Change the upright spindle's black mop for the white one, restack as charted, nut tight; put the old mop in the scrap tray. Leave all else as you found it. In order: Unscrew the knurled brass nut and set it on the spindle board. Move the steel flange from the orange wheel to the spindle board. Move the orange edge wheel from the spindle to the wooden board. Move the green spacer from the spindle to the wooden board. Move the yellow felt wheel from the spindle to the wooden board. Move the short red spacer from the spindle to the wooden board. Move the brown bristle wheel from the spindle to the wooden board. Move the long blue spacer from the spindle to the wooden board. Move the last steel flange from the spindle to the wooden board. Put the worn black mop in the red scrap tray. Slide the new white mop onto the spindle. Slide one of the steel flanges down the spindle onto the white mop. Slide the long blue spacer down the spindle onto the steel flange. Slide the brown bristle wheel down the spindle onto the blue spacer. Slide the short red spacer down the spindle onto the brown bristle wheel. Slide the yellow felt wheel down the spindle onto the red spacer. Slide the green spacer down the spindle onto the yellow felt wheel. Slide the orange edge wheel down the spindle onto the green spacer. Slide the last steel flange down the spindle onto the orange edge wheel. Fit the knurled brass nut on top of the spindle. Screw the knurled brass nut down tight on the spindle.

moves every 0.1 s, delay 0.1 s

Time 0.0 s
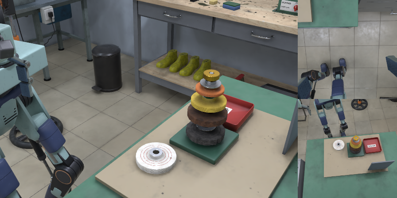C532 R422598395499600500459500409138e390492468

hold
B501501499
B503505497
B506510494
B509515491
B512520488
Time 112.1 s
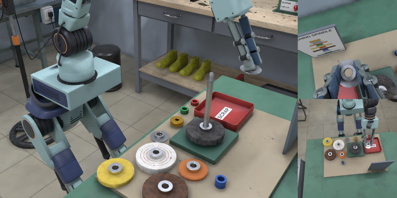C532 R568592445538587468437500422029e460523504

R529542504500500499500
R521546503
R513549502
R507551501
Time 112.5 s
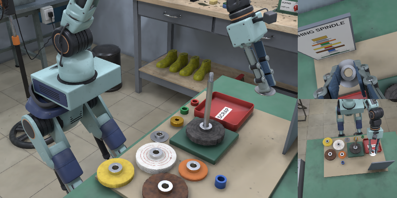C532 R580611446539587469437500422029e472529500

R503551500
R500551500
R499549500
R499543500
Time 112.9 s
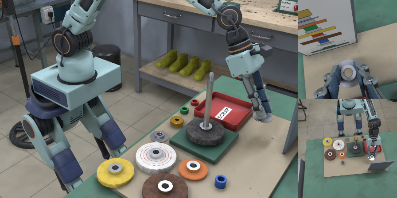C532 R581633447539587469437500422029e479534497

R500533501
R499521500
R499513500
R499509500
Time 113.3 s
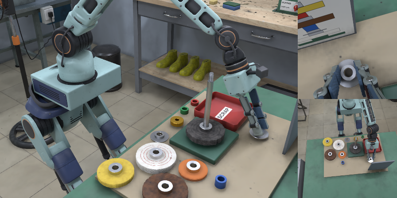C532 R581646447539586469437500422029e484538496

R500504500
hold
hold
R500500500
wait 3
R500500500500500500516
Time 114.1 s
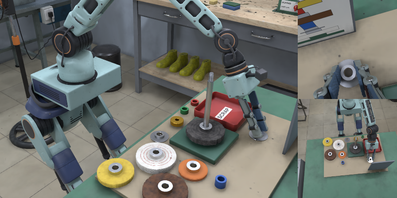C532 R581647447539586469437500422029e485539496

hold
hold
hold
R500498500
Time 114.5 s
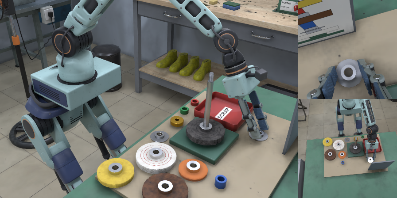C532 R581647447539586469437500422045e485539496

R500493500
R497486501500500500505
R489479505
R477477510
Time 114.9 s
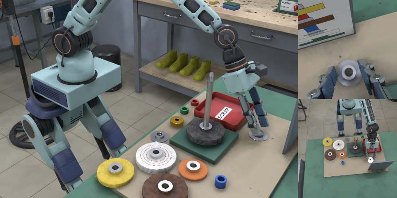C532 R580643447539586469437500422047e484537497

R463479515
R454483517
R451484518
R451484519
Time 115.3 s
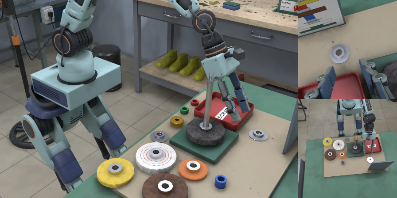C532 R564634454540586468437500422050e470527503

R450484520
R450485515
R452488505
R458494492
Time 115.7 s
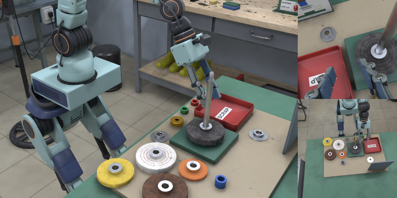C532 R542628461540586468437501422050e451519514

R469501477
R480506469
R490506474
R496504483500500501500
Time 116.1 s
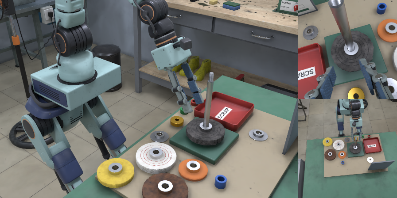C532 R530628451540586469437501422050e443517516

hold
R499501498
hold
hold
R504501497
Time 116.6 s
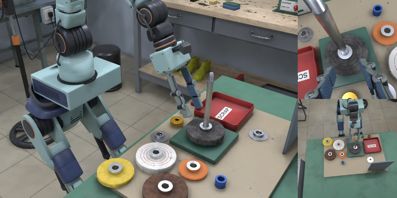C532 R529629448539587469437500422050e445518514

R509504493
R517507487
R521509484
R518510486
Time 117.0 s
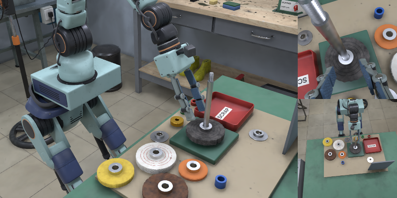C532 R533630445539587469437500422050e449519510

R513510489
R507510494
R504509497
R501505500
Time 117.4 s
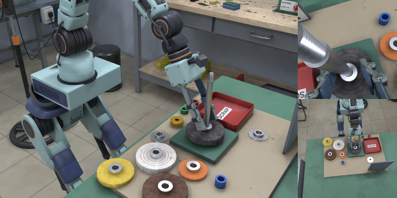C532 R539635440539587469437500422050e455522504

hold
hold
hold
R500500500500500500460
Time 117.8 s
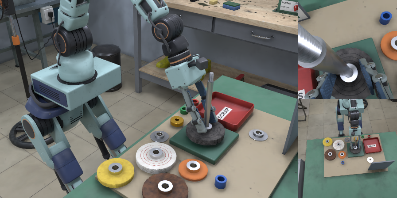C532 R539636440539587469437500422050e456522504

R500500500500500500460
R500500500500500500460
R500500500500500500461
hold
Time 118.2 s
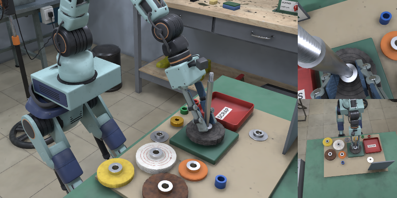C532 R539636440539587469437500422035e456522504

hold
hold
hold
R500494500
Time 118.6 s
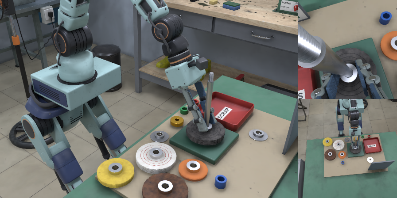C532 R539636440539587469437500422035e456522504

R500486500
R500473500
R500462500
R500455500
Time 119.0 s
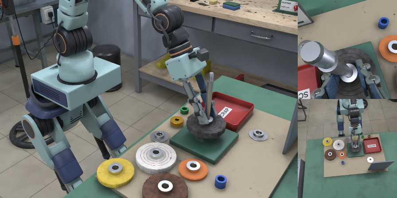C532 R539628440539587469437500422035e453521506

R500452500
R500451500
R500450500
R500451500
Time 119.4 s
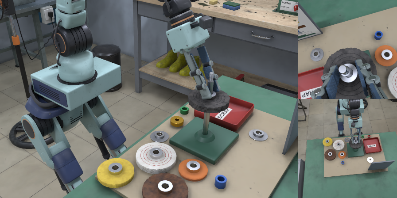C532 R539607440539587469437500422035e446518512

R500451500
R501452501
R502455504
R504466512
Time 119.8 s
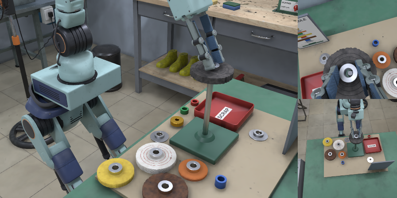C532 R540585441539587469437500422035e443517515

R508482521
R513500532
R515514539
R516522543
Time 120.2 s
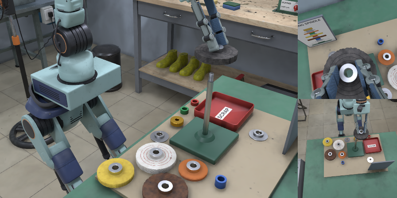C532 R544580451539587469437500422035e441517518

R516526542
R515531539
R513536535
R511541530
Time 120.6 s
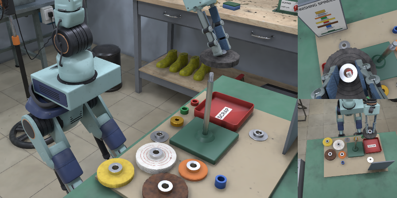C532 R551593469539586468437500422035e441517521

R508545524
R506548517
R504549511
R502548506
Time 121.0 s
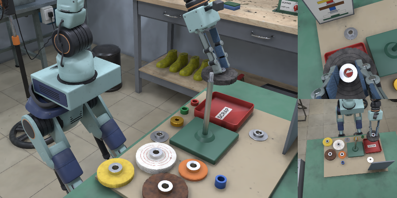C532 R554613478539586468437500422035e447518519

R500542503
R500530501
R500518500
R499508500
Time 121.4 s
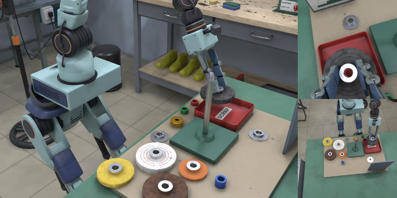C532 R554629480539587469437500422035e454519515

hold
hold
hold
hold
hold
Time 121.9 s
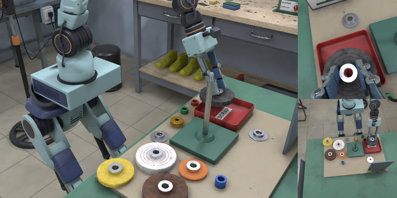C532 R554630480539587469437500422035e455520515

R504502496
R509506493
R513514490
R514520489
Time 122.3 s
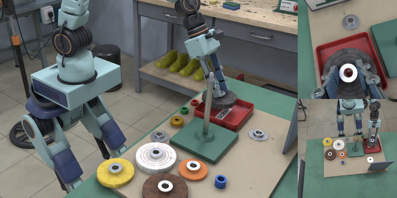C532 R557632478539587469437500422035e458521514

R509521493
R503519497
R500514500
R500509500
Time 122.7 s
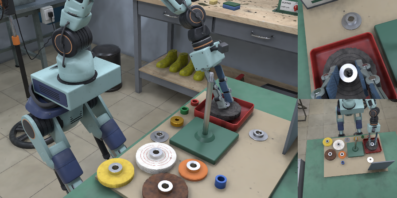C532 R560641475539587469437500422035e466524511

R500504501
hold
hold
R499502500500500500515
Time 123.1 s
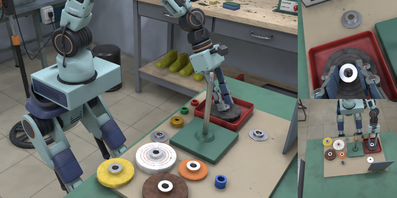C532 R560642475539586469437500422035e467524511

hold
hold
hold
R500498500
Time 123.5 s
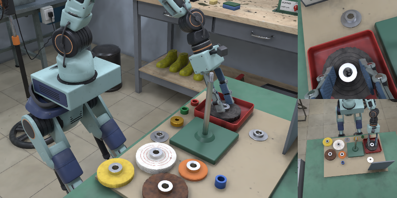C532 R560643475539586469437500422050e467524511

R500494500
R499489499
R495484496
R490482491
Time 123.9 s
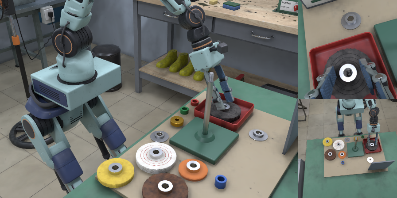C532 R559639475539586469437500422050e466524511

R480488482
R471496473
R466500469
R463500467
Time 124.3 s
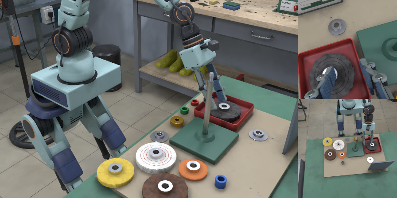C532 R550635466539586469437500422050e457521511

R462500466
R463500466
R462501465
R461500466
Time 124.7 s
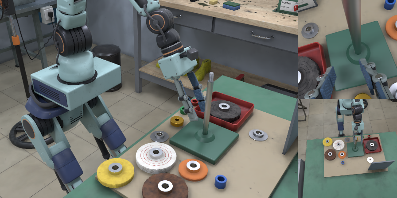C532 R533635451540586469437501422050e449519509

R462500466
R461500465
R461501466
R462501467e484501488
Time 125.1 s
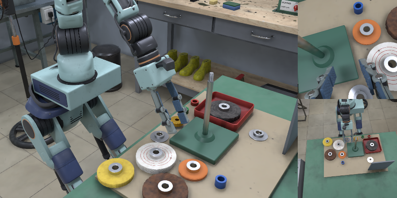C532 R516635437540587469437501422050e442519507

R465500468e484502487
R469500472
R478500481
R486500488
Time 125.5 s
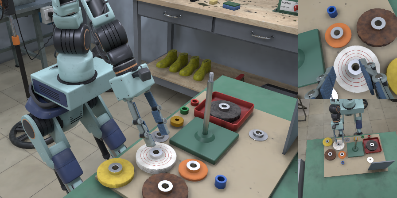C532 R502636424540587469438501422050e435519501

hold
R498500498
hold
hold
R503504499499500500494
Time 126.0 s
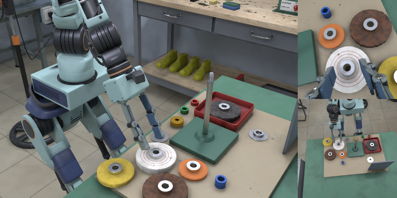C532 R500636422539587469437501422050e434520500

R506508498
R507511497
R507512496
R505513498
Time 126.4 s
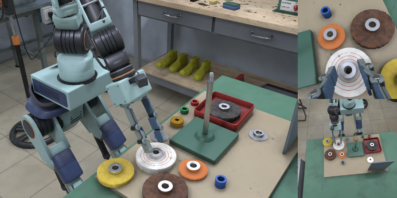C532 R502638421539586469438500422044e435521497

R503512499
R500510500
R500508500
R500504500
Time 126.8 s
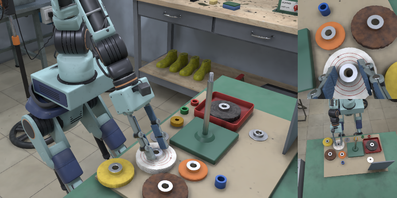C532 R503644420539586468437500422044e436522492

R500503500501500501500
hold
hold
R500500500
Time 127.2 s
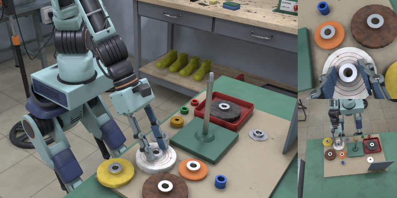C532 R503644420539587469437500422044e436522492

R500498500500500500490
R500497500500500500490
R500498500500500500460
R500499500500500500463
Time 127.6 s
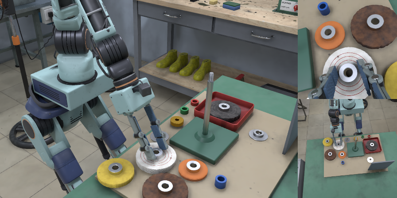C532 R503643421539587469437500422037e436522492

hold
hold
hold
hold
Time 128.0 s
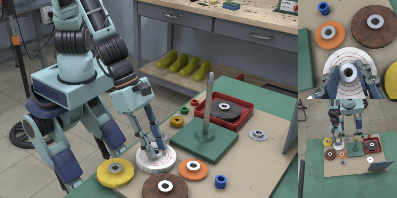C532 R503643421539587469437500422034e436522492

hold
hold
R500494500
R500485500
R500472500
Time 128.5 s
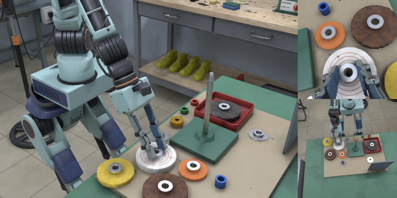C532 R503642421539587469437500422034e436522493

R501461500
R503452502
R505448503
R509448505
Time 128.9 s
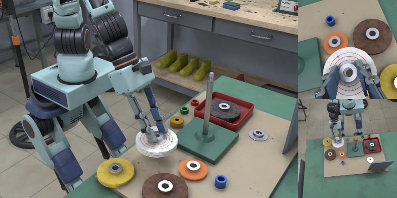C532 R504626421539587469437500422034e436519505

R513449507
R518450510
R521452512
R526456514
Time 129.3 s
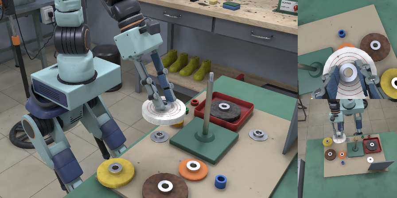C532 R509604424538587469437500422034e437517517

R530459516
R534464519
R537468521
R538475521
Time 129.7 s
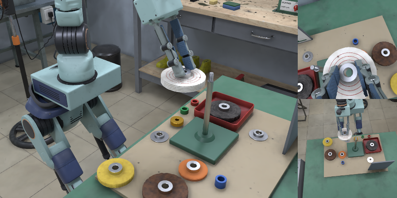C532 R522585431538587469437500422034e438517519

R536484520
R528501515
R519515510
R510519505
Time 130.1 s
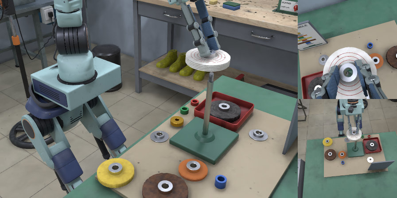C532 R537579439538587468437499422034e440517514

R503515502
R500509501
hold
hold
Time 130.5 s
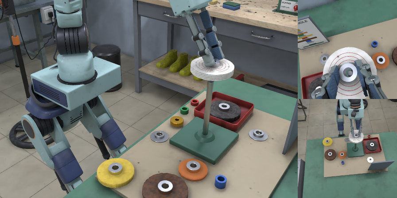C532 R539586440539587468437500422034e441517513

R499504500
R500509500
R500514500
R500517500
